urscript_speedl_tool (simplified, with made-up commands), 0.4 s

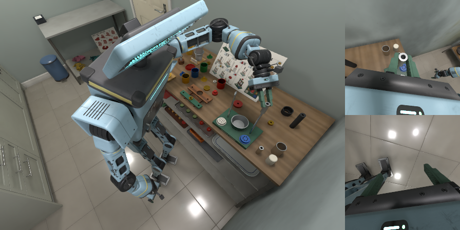R -231 1323 258, 0 100 0, -40 0 -92, 110. L 375 584 472, 12 62 -77, -99 1 -15, 21. Base. Camera 1716, -6 80 60, 100 8 0

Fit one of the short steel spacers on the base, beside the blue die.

right: speedl(in_tool([0.000, 0.000, 0.000, 0.00, 0.00, 0.00]), a=5)
right: rq_move(0)
left: speedl(in_tool([-0.111, -0.001, 0.089, -0.02, 0.00, -0.02]), a=5)
left: rq_move(217)
set_base([0.000, 0.000, 0.000])
